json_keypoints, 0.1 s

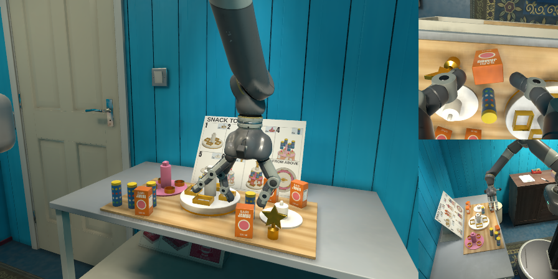R 597 -195 121, -1 2 -100, -30 95 2, 57, tips 0 -41 176, 30 123 158, 0 39 178, -30 123 158. Camera 38 -522 393, 77 61 -19, 62 -78 1
{"arm": {"points": [598.1, -197.1, 241.4, 608.9, -231.3, 120.6, 585.7, -157.8, 122.3], "thumb": [0.0, -41.5, 175.9], "index": [30.3, 123.3, 158.3], "middle": [0.0, 38.9, 178.2], "ring": [-30.3, 123.3, 158.3]}}

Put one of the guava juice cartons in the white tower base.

{"arm": {"points": [599.1, -197.0, 232.4, 610.0, -231.4, 111.6, 586.7, -157.4, 113.3], "thumb": [0.0, -41.6, 175.9], "index": [30.3, 125.0, 156.5], "middle": [0.0, 39.3, 178.3], "ring": [-30.3, 125.0, 156.5]}}
